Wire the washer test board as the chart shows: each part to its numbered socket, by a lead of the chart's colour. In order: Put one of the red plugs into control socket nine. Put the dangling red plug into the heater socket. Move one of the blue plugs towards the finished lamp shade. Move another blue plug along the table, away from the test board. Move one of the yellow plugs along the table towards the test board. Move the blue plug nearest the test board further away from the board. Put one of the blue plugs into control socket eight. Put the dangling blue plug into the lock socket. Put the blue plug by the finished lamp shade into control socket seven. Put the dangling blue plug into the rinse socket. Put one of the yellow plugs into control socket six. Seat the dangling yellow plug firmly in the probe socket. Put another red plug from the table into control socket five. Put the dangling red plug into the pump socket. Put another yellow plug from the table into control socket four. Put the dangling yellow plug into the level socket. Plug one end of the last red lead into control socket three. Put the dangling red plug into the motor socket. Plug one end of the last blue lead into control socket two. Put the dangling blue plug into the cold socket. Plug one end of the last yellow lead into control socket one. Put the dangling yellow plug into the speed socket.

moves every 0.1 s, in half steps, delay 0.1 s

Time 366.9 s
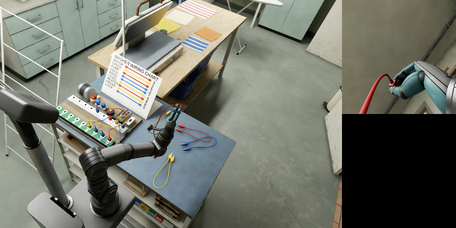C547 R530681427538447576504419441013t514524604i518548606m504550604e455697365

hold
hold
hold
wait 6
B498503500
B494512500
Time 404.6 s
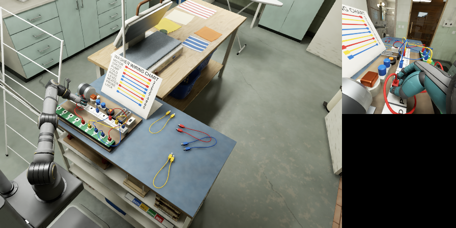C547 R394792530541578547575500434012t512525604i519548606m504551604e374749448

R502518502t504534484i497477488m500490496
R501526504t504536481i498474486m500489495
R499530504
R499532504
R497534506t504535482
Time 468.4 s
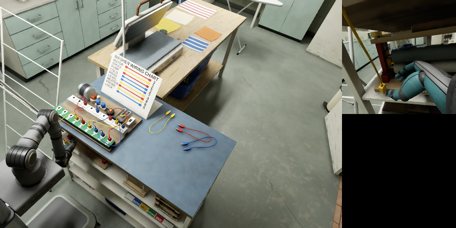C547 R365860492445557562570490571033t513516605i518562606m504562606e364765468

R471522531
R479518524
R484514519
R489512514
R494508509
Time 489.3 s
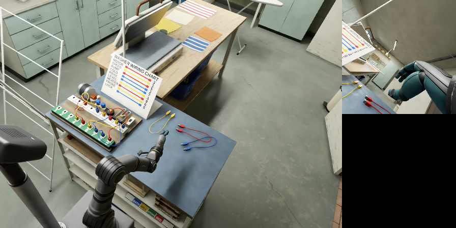C547 R526766450527561574530421553030t513518604i518561605m503561605e471702360

B514420501
B514420501
B514421501
B514421501
B514422501
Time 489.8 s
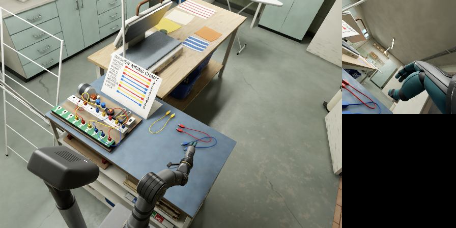C547 R565766436527561575530421554030t513518604i518561605m503561605e509702346

B514423501
B513425501
B513427501
B512429501
B512432500
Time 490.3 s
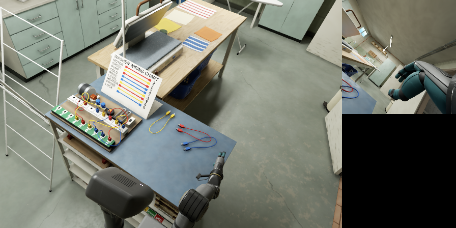C547 R600766423527561575530421554030t513518604i518561605m503561605e545702332

B512435500
B511438501
B510441501
B510445501
B509449501
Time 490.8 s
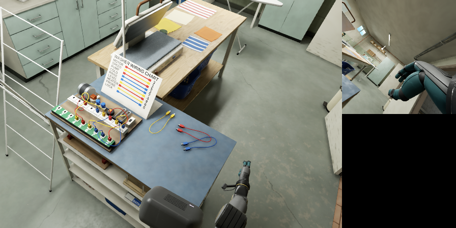C547 R630766412526561575530421554030t513518604i518561605m503561605e576702321

B508453501
B507457500
B507462500
B506467500
B505471501
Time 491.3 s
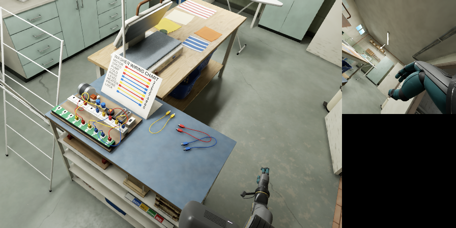C547 R651766404526561575530421554030t513518604i518561605m503561605e598702312

B504476500
B504481500
B503487500
B502492500
B501496501
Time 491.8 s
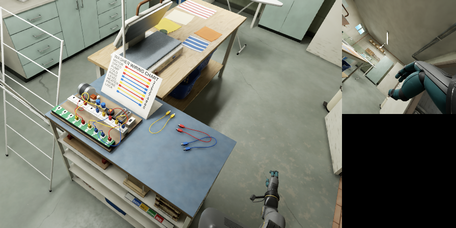C547 R661766401526561575530421554030t513518604i518561605m503561605e609702309

B502497505
B506494512
B511489521
B517484529
B521480538
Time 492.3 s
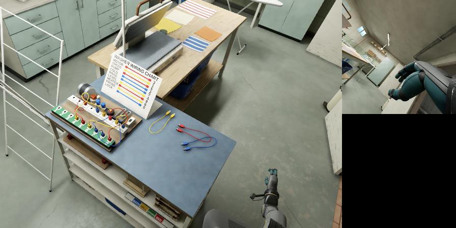C547 R660766405523561576528421555030t513518604i518561605m503561605e612702310

B526477546
B530473553
B534469560
B538466566
B542464572
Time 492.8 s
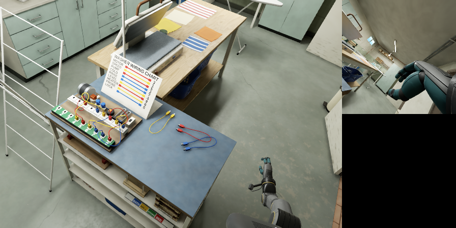C547 R654766421509561579517421559030t513518604i518561605m503561605e623702319

B545462577
B547460581
B549458584
B550456587
B552456589
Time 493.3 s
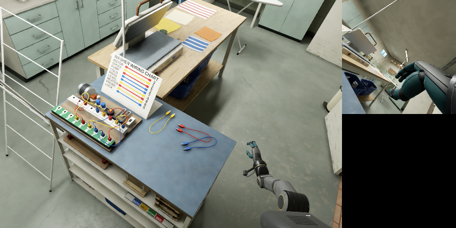C547 R639766445487561578500421562030t513518604i518561605m503561605e637702338

R502500502 B552456590
B553456590
B552456589
B551457587
B549458584
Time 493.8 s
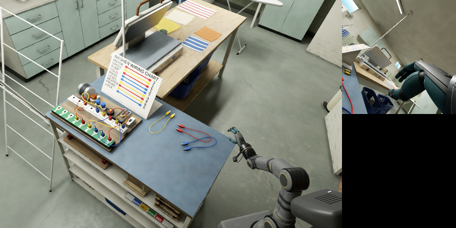C547 R615766467464561570481421559030t513518604i518561605m503561605e647702363

B547460581
B544462577
B541464572
B537467566
B534470559
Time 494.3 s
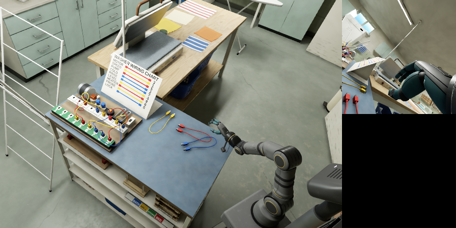C547 R590766478446561558466421552030t513518604i518561605m503561605e648702387

B530473552
B526476545
B521481537
B516485529
B511489521
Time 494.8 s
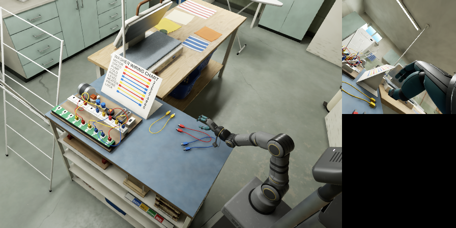C547 R574766482437561548458421545030t513518604i518561605m503561605e646702403

B506494512
hold
B500500501
B501499502
B502498503
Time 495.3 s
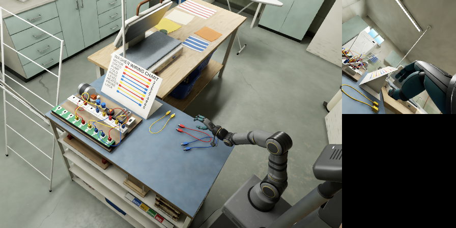C547 R570766481436561546457421544030t513518604i518561605m503561605e645702406

B503497504
B503497506
B504496508
B505495509
B505495509
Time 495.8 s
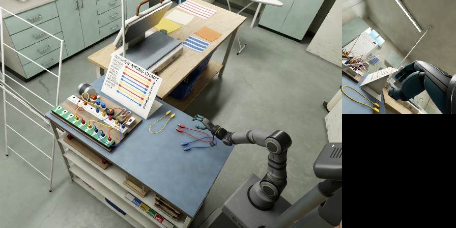C547 R568766481435561545456421543030t513518604i518561605m503561605e644702407

B506494510
B506494511
B507493513
B507493513
B508493514
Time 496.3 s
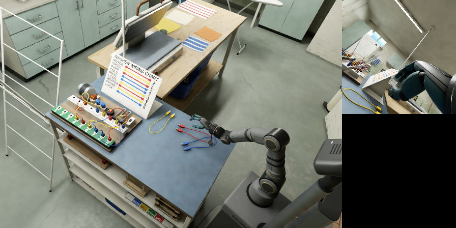C547 R565766482433561543454421541030t513518604i518561605m503561605e643702411

B508493514
B508492515
B508492515
B508492515
B508492515
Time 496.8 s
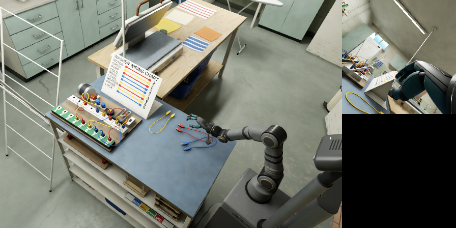C547 R559766482431561539452421539030t513518604i518561605m503561605e641702415

B508492515
B509492515
B508492515
B508492515
B507492514
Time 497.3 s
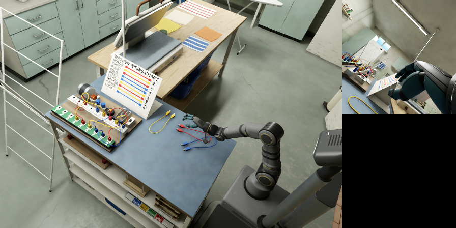C547 R554766482429561535450421536030t513518604i518561605m503561605e639702419

B508493513
B507494512
B507494512
B506494511
B505494510
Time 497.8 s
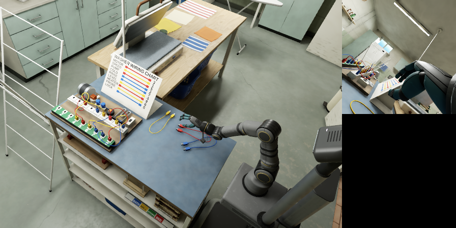C547 R549766481428561532449421534030t513518604i518561605m503561605e638702422

B504495509
B504496508
B504497506
B503498505
B502498504
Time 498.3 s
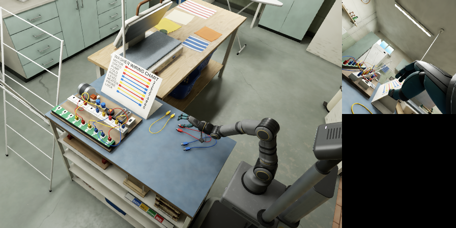C547 R547766481427561530448421533030t513518604i518561605m503561605e636702425

hold
hold
hold
hold
hold
hold
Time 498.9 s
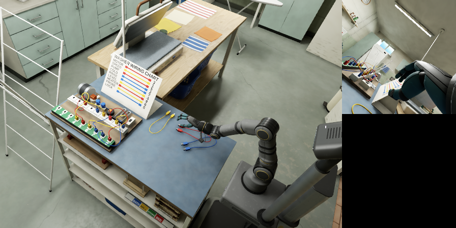C547 R546766481427561530448421532030t513518604i518561605m503561605e636702425

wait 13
R499508506508488491500
R498518510515476485500
R497528516523462474500
R499536518529454469500
R500540520531448465500
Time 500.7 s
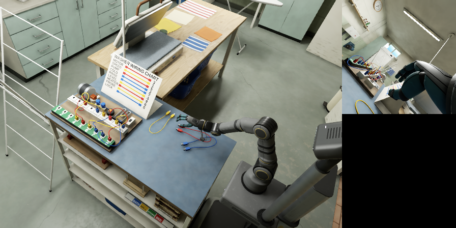C547 R546769482428565525437424518030t513518604i518561605m503561605e635703427

R504542521534444464500
R506542522536442464500
R508544522536440464500
R510544522535440466500
R512544523533438466500
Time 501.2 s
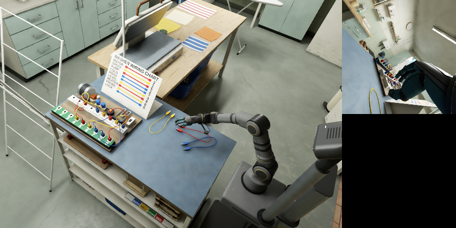C547 R547777485438577516423443473030t513518604i518561605m503561605e630707435

R512542523533438466500
R514540523531438465500
R514540523531438465500
R516540523531440465500
R514540523529442467500
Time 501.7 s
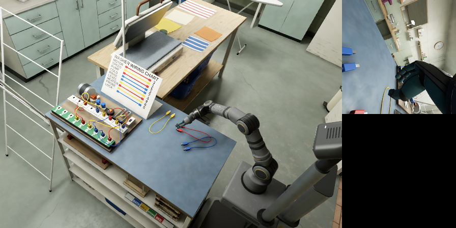C547 R550786490451587511433471431030t513518604i518561605m503561605e623716443

R514536521527446469500
R511530518524454472500
R509524514519464477500
R506516509513476484500
R505510507508486491500
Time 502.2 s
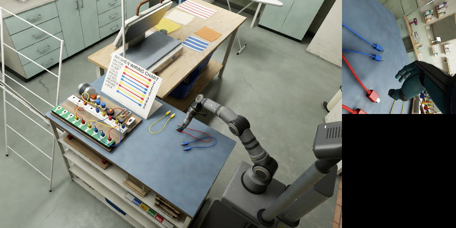C547 R552793494466593512458496410030t513518604i518561605m503561605e616726449

R502504502505492495500
hold
R500500500
hold
hold
R502518511500498500500
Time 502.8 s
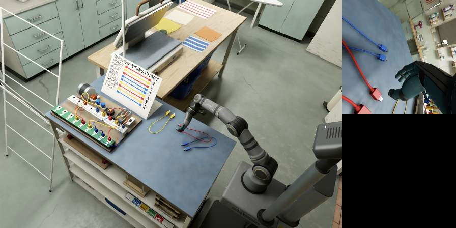C547 R553794494468594513462500407030t513518604i518561605m503561605e614729449

R504536521500494500500
R505556527
R505562525500494500500
R503556515
R503546507
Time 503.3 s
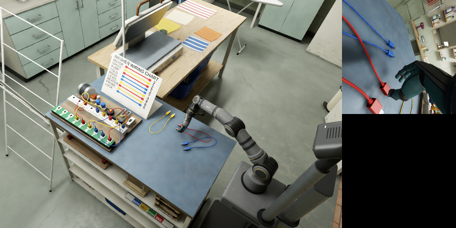C547 R554803498468594512465500406030t513518604i518561605m503561605e614735453

R502534502
R500524500
R500514500
hold
hold
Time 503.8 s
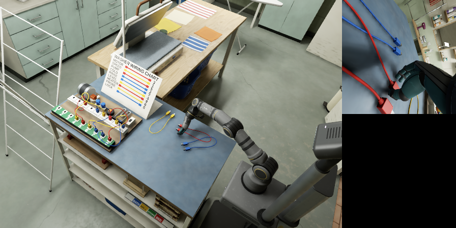C547 R554808498468594512466500406030t513518604i517561605m503561605e613739455

R500504502t500502500i500498500m500497500
Rt500504500i501496500m500495500
R500504502500500500500t500504500
Rt500504500i500496500m500495500
Rt500504500i500495500m500495500
Rt500504500i500495500m500495500
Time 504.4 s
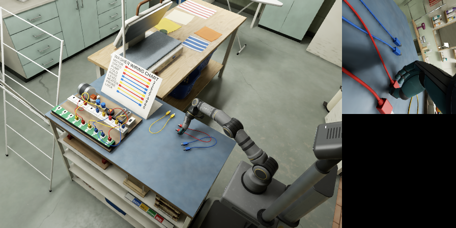C547 R553808498468594512466500406023t513522604i518560605m503556605e613739455

Rt500504500i500494500m500495500
Rt500504500i500493500m500495500
Rt499499500i500493500m501500500
Ri500491499
Ri501490499
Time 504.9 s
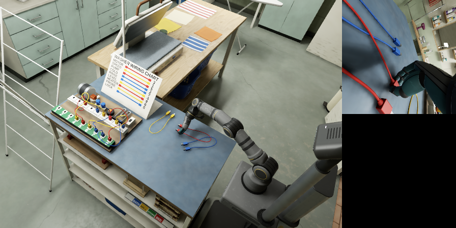C547 R553808498467594511466500406016t513525605i517556606m503551606e613739455

Ri501491499m500500499
Rt500502499i500496499m500499499
Rt501509498i500494497m500497499
Rt502516496i499490496m500495499
Rt502519494i499487495m500494498
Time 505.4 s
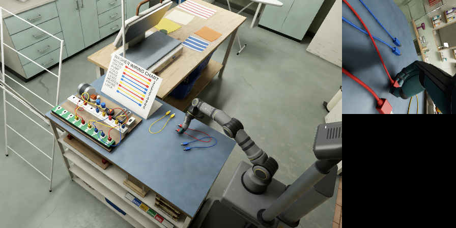C547 R553808498467594512466500406014t512524604i518550606m504551605e613739455

hold
Rm500494497
hold
hold
R502488502
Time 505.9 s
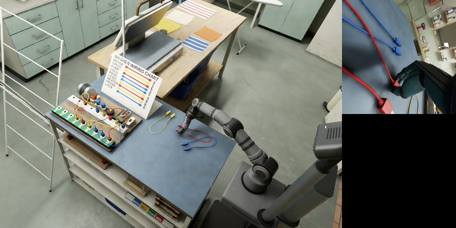C547 R554808498467594512466500406012t513526604i517550606m503550605e613739455

R504470501498500500500
R513444496494502501500
R527424487487504502500t501512497i500490497m500496499
R552408475478508506500
R574394464469514510500
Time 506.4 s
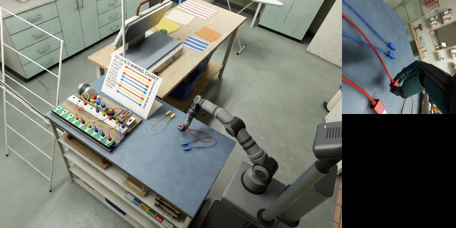C547 R556800497467594509465496407012t513525604i517550606m503551605e614735454

R590382455462518515500t501515495i500490496m500495498
R599374450459522523500t501517494i500489495
R597366450459526531500t502518493i500488495m501494497
R591360451462530539500t502518494
R580356455464532548500
